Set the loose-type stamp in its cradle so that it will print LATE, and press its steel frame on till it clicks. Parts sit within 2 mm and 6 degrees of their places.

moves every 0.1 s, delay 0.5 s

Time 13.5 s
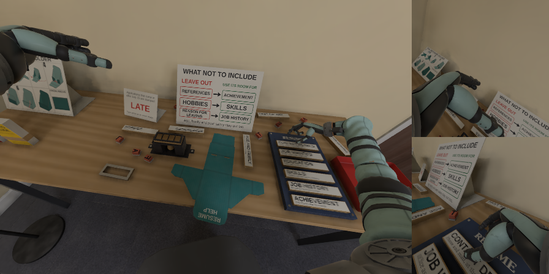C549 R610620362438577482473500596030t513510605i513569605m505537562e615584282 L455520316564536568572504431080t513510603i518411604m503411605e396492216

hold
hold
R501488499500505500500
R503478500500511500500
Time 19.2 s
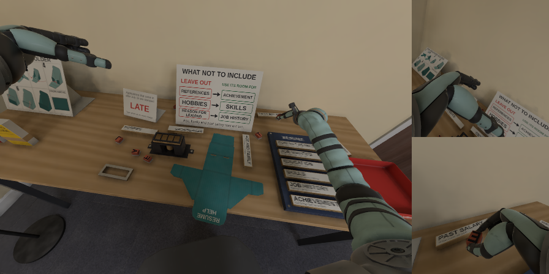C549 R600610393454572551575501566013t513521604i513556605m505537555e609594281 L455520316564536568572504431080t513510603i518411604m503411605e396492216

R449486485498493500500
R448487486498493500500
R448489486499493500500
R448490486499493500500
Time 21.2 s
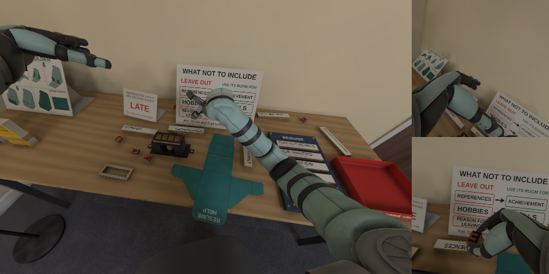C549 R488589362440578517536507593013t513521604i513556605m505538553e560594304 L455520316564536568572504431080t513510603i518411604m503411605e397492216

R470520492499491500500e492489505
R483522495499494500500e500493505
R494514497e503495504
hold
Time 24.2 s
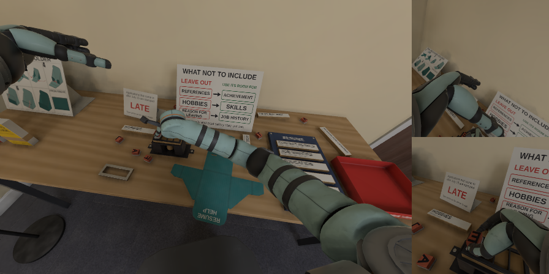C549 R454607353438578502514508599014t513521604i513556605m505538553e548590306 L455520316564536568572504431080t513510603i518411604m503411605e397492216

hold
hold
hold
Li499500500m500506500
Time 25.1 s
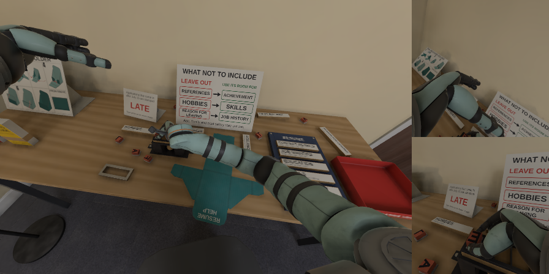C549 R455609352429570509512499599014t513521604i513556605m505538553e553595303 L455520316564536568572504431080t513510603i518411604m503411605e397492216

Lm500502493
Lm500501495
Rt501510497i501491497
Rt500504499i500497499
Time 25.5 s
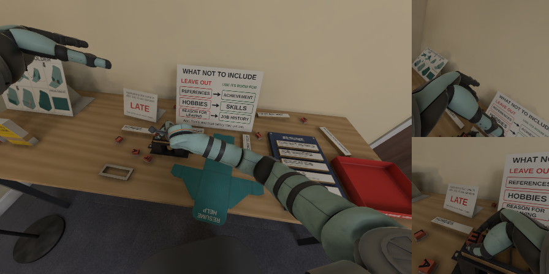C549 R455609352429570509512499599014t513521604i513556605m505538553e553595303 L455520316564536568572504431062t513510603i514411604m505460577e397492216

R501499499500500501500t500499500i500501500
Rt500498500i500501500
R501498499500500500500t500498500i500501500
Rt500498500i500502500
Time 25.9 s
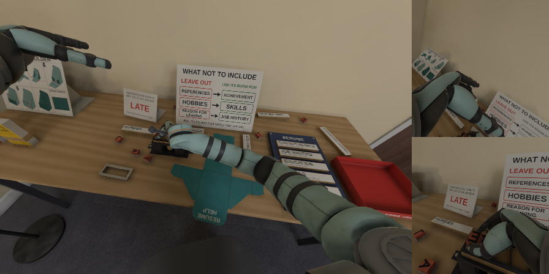C549 R455609352429570509512499599014t513521604i513556605m505538553e553595303 L455520316564536568572504431060t513511603i513412604m505464564e397492216

R502496499t500495500i500506500m500500501
R510483499t500494500i500508500m500499505e508494505
R520470498500501500500i500506500m500500505e514492507
R530465497500503500500m500500505e520493506
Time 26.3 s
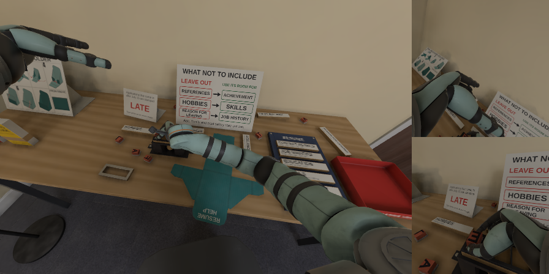C549 R455609352429570509512499599017t513519604i513558605m505538553e553595303 L455520316564536568572504431060t513511603i513412604m505464562e397492216

R538465497500504500500m500500505
R543470498500503500500
R546474499500503500500
R547478498499503500500e536493499
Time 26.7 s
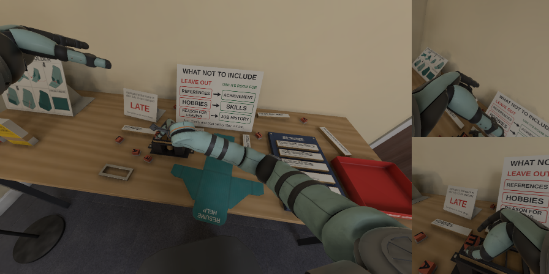C549 R459603352429570510513499599025t513513604i513566606m505537557e556594305 L455520316564536568572504431060t513511603i513412604m505464562e397492216

R549481498499502500500
R550482499500502499500
R551484499500503499500
R550486498499503500500
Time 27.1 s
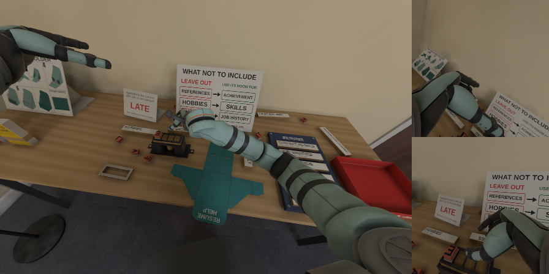C549 R477590351429569514518499598027t513512604i513566606m505537562e569592305 L455520316564536568572504430060t513511603i513412604m505464562e396492216

R550487498
R551488498500502499500
R552489499500503499500
R552490499500503500500
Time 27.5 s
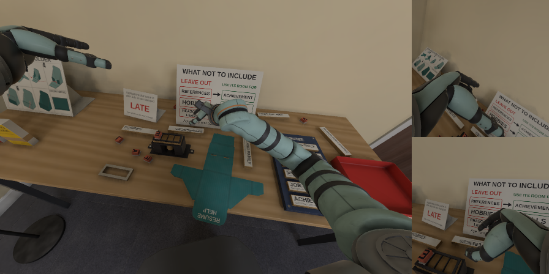C549 R498582351430570516522499597027t513512604i513566606m505537562e586589303 L455521316564536568572504430060t513511603i513412604m505464562e396492216

R552491498500502500500
R551492498499502499500
R550493498499503499500
R550494498500503500500e525493466
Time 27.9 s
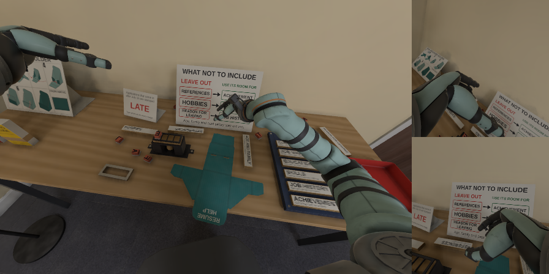C549 R520578351431570519526500597027t513512604i513566606m505537562e604584294 L455521316564536568572504430060t513511603i513412604m505464562e396492216

R551496498500503500500e520498465
R552498499500503500500e516500466
R552499499500503499500e512502469
R551501498500503499500e508505472
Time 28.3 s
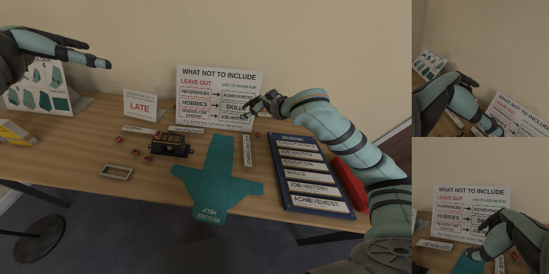C549 R543575351432570521529500596027t513512604i513566606m505537562e620577280 L455520316564536568572504430060t513511603i513412604m505464562e396492216

R550502498500504500500e505506475
R547502499499505499500e503506480
R541502499499505499500
R524501498
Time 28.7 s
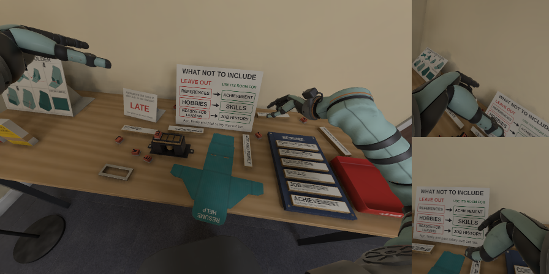C549 R566573351433570524533500594027t513512604i513566606m505537562e628577265 L455520316564536568572504430060t513511603i513412604m505464562e396492216

hold
R500499499
hold
hold
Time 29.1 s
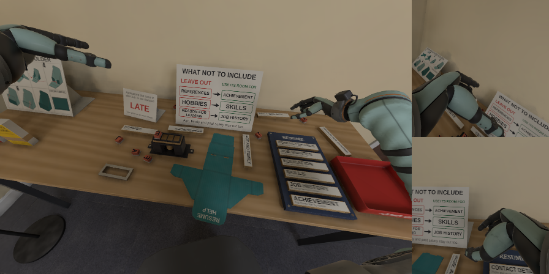C549 R586575351434570527539500592027t513512604i513566606m505537562e629580256 L455520316564536568572504430060t513511603i513412604m505464562e396492216

hold
R499498499
R498498499
hold
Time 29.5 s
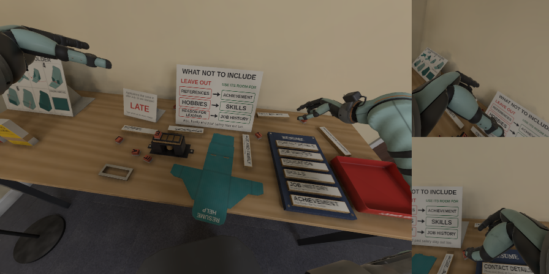C549 R588575351435571527539501592027t513512604i513566606m505537562e630580255 L455520316564536568572504431060t513511603i513412604m505464562e396492216

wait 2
L499499498500500499500
L498499498499499496500
L495499499497499490500
L492499499494498483500e493506497
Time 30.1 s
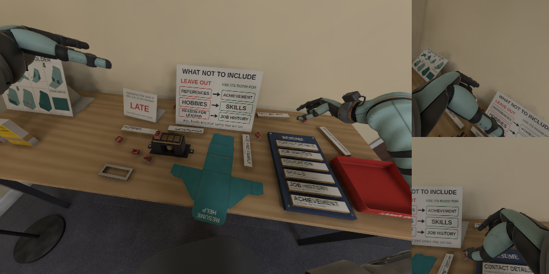C549 R588575351435571527539501592027t513512604i513566606m505537562e630580255 L455520316564536568572504431060t513511603i513412604m505464562e396492216

L489499499491496474500e492507495
R499498498 L487497499489495466500e487512495
L485496499488495459500e483516495
L484495499486495451500e481519495
L483492500484494443500e480523495
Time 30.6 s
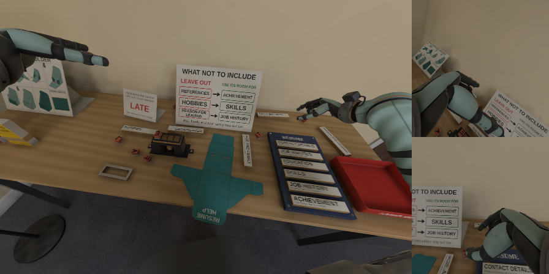C549 R588575351435571527539501592027t513512604i513566606m505537562e629580255 L453520316568530567573489432060t513511603i513412604m505464562e394494216

L481489501483494437500e479527496
L478485503482495431500e479531498
L473483505481496425500e479534499
L467483508481497420500e480537502
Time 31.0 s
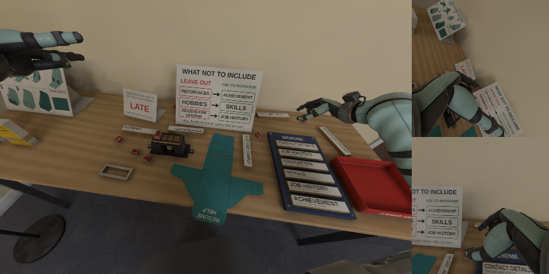C549 R588575351435571527539501592027t513512604i513566606m505537562e629580255 L447519317571498570553436444060t513511603i513412604m505464562e387501213

L460485511481498416500
L453489514481499413500
L446495517483499411500
L440504521485499410500
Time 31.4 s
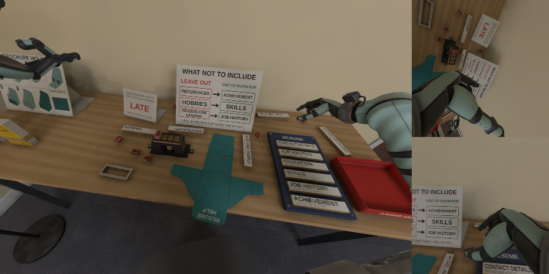C549 R588575350435571527539501592027t513512604i513566606m505537562e630580255 L436511319538457582467411469060t513511603i513412604m505464562e377514212

L437516524488497411500e492544517
L438531525490494414500e496544521
L443547525490491417500e499542522
L454562524489488423500e503539526
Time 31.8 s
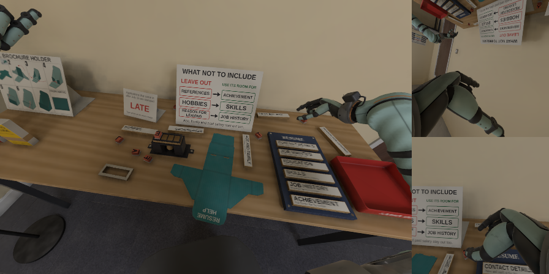C549 R588575350435571527539501592027t513512604i513566606m505537562e630580255 L414507326481472594402506482060t513511603i513412604m505464562e370532215

R500499499 L469571521488486431500e505534526
L486575517486485440500e507531526
L500573512484485448500e509528527
L511568507483487456500e511524526
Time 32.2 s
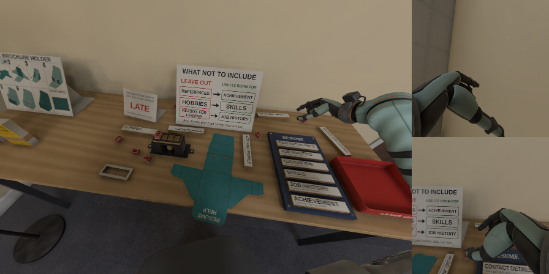C549 R588575350435571527539501592027t513512604i513566606m505537562e630580255 L387523338472527592482593468060t513511603i513412604m505464562e368552223

L517559503483489465500e511519523
L521549500484490472500e510515521
L520539498486492479500e509511518
L517528497489495486500
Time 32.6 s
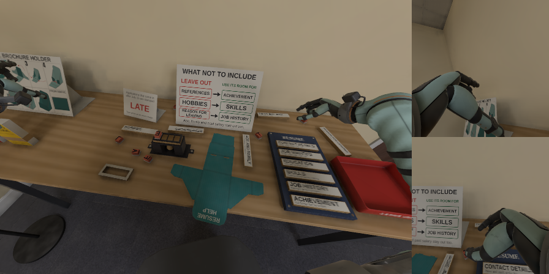C549 R588575350435571527539501592027t513512604i513566606m505537562e630580255 L380557346498561580570558458060t513511603i513412604m505464562e371566234

L512517497492497491500
L506508497
L501501498499500499500
L500499499500500499500
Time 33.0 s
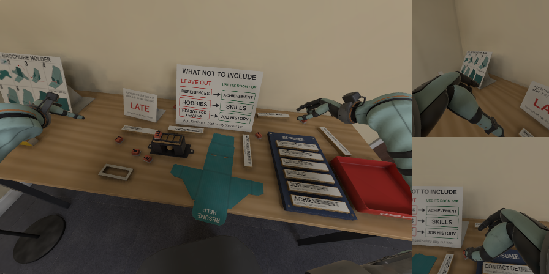C549 R588575350435571527539501592027t513512604i513566606m505537562e630580255 L389581346518574565592511462060t513511603i513412604m505464562e375573242

hold
hold
hold
hold
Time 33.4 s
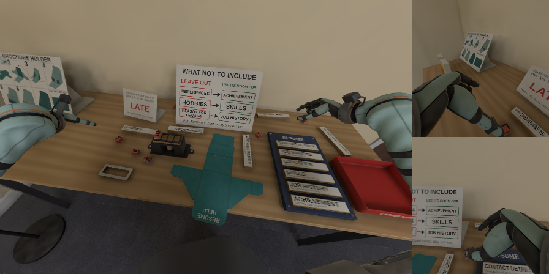C549 R588575350435571527539501592027t513512604i513566606m505537562e630580255 L392586345523576560593500464060t513511603i513412604m505464562e376575244

L499497498
L499497497
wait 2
L501514503t500499500i500501500
L503530507t500494501i500507501
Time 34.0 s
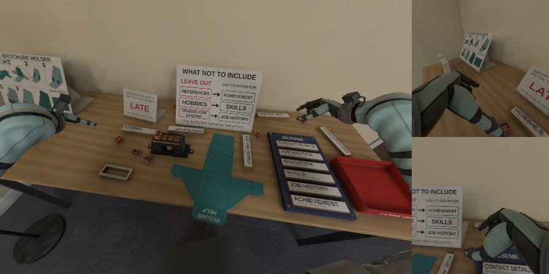C549 R588575350435571527539501592027t513512604i513566606m505537562e630580255 L392586345523576560593500464060t513511603i513412604m505464562e376575244

L503539508t500488501i500512501
L503544507500500501500t500485501i500510500e510519502
L503545506t500487500e510519502
L503542507t500488500i500506499e512519503
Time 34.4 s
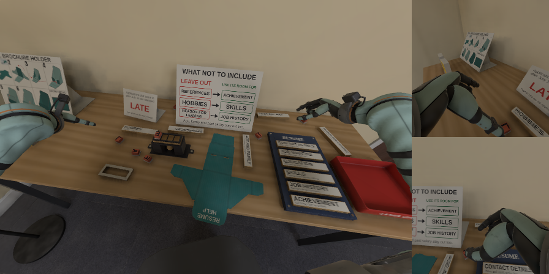C549 R588575350435571527539501592027t513512604i513566606m505537562e630580255 L392588346523576560593500464059t513510603i513413605m505464562e377576244

L504536507t500494500i500503500e512516505
L503526506t500496500i500504500
L502514503t500501500i500501500
Lt500490499i500511499m500500499
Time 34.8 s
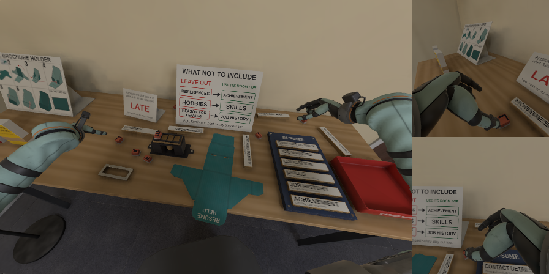C549 R588575350435571527539501592027t513512604i513566606m505537562e630580255 L394607350523577560593500464037t513495605i513427606m505464562e381585245

L500499499t500499500i500501500m500499500
Lt500491499i500509499
L500500501t500499500i500503500m500500501
L503510509t500497500i500505500
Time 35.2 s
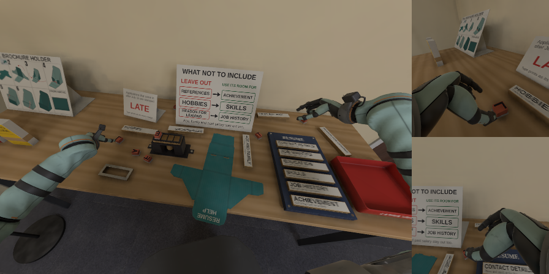C549 R588575350435571527539501592027t513512604i513566606m505537562e630580254 L395620353523577560593500464029t513489605i513431606m505464562e385590246

L506519516500500499500t500497500i500504500
L506518515i500505500
L504512510t500496500i500505500
L502507506t500497500i500505500
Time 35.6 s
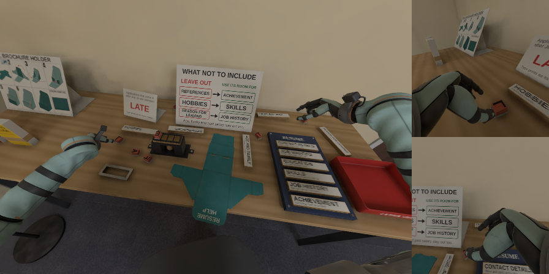C549 R588575350435571527539501592027t513512604i513566606m505537562e630580255 L395621353523577560593500464018t513482604i513439605m505463562e385590247

L501503503t500497500i500505500
Lt500499500i500505500
Lt500497500i500504499m500500499
Lt500491498i501508497m500500497
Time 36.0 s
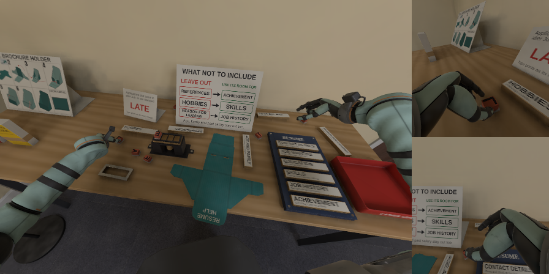C549 R588575350435571527539501592027t513512604i513566606m505537562e630580254 L397628359524577560593499464013t513479604i513444605m505464563e390593252

Lt501486496i502512495
L500496499m500500497
L502481498500501500500t501486496i502513496m500500497
L504465496500503500500e489487500
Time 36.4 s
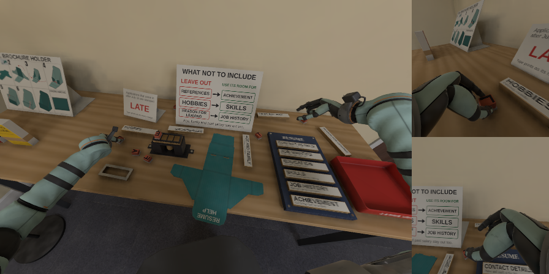C549 R588575350435571527539501592027t513512604i513566606m505537562e630580255 L398629360523577560593500464010t513479605i513447606m505463562e391594253

L508460493499509499500m500500497e484480498
L513461491499515499500e482478495
L519464487499518499500
L524467484498519499500m500500498
L530471481498519499500
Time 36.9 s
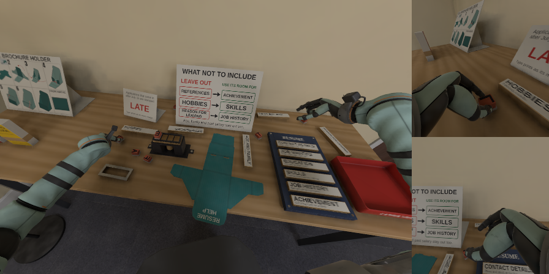C549 R588575350435571527539501592027t513512604i513566606m505537562e630580254 L399624360524577560593500463009t513477604i513448605m505463558e389591253

L536475478498519499500
L540478476498519499500m500499498
L541481477498519499500
L541484479497519500500
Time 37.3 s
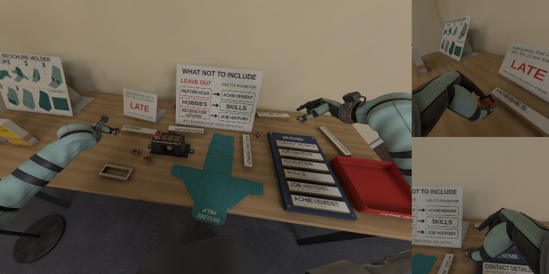C549 R588575350435571527539501592027t513512604i513566606m505537562e630580254 L406608355537577552583498444009t513477604i513448605m505463556e382582250

L541485481497520500500
L540487484498520499500
L539489486498519499500
L537492489498519500500
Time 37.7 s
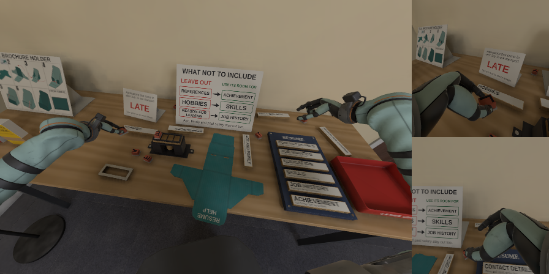C549 R588575350435571527539501592027t513512604i513566606m505537562e630580255 L423598346550578538564496423009t513477604i513448605m506463554e378577248

L533493492498517500500
L520495496499511500500
L507497498
hold
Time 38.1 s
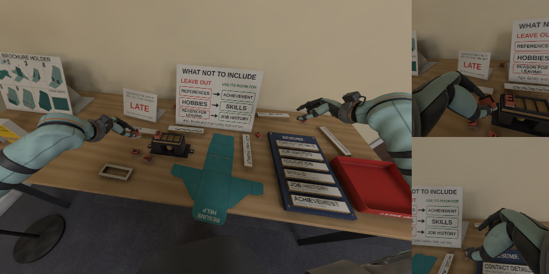C549 R588575350435571527539501592027t513512604i513566606m505537562e630580255 L441593338558579520540494408009t513477604i513448605m506462553e379574252

hold
hold
B500504496
B500511490
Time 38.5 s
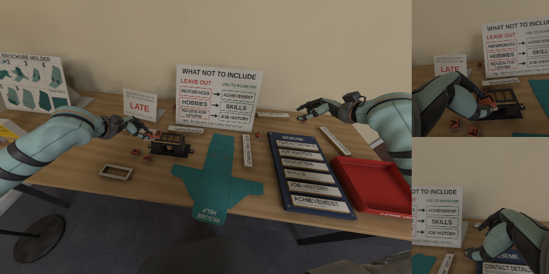C549 R588575350435571527539501592027t513512604i513566606m505537562e630580254 L452591335560580507521492403009t513477604i513448605m506462553e381573256

B500519483
B500526476
B501533469
B502540462
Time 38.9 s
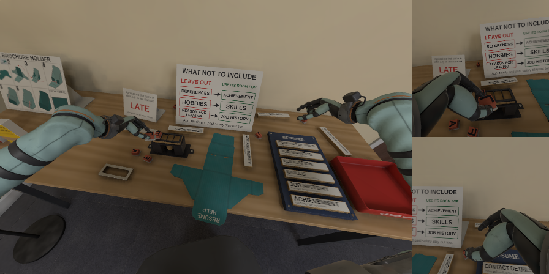C549 R588575350435571527539501592027t513512604i513566606m505537562e629580254 L452591335560580506521492403009t513477604i513448605m506462553e381573256

B502546456
B502552452
B502557447
B503561443
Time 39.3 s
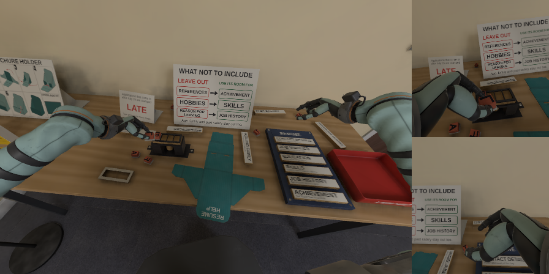C549 R587575350435571527539500592027t513512604i513566606m505537562e629579255 L452591335560580507521492403009t513477604i513448605m506462553e380573256

B503564440
B504567437
B504569435
B504570434
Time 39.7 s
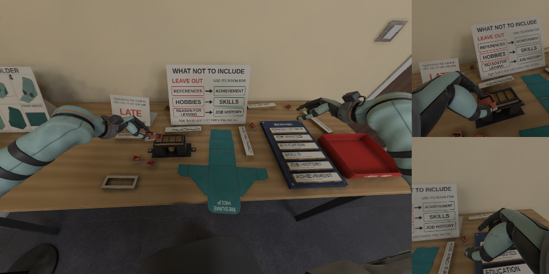C549 R587575350435571527539501592027t513512604i513566606m505537562e629580255 L452591335560580506521492403009t513477604i513448605m506462553e380573256

Lt499487496 B504570434
B504569435
B504568436
B504566439
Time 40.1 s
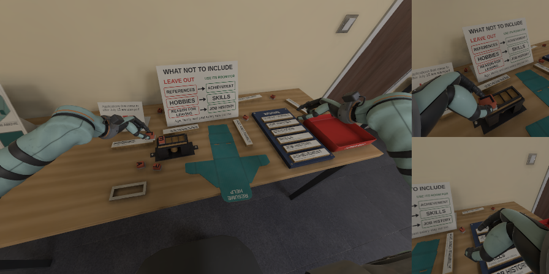C549 R588575351435571527539501592027t513512604i513566606m505537562e629580255 L452591336560580506521492403009t513477604i513448605m506462553e381573257

Lt502487497 B503562442
B503557446
B502553450
B502548455
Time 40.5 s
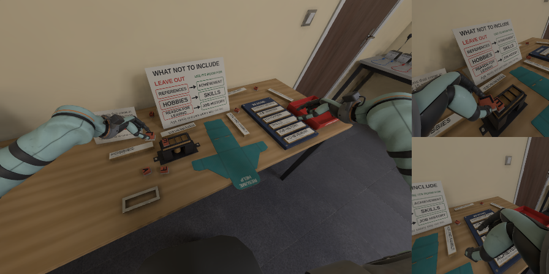C549 R588575351435571528539500592027t513512604i513566606m505537562e630580255 L452591336560580506521492403009t511477604i513448605m506462553e382573257

B502542461
B501535467
B500528473
B500521480
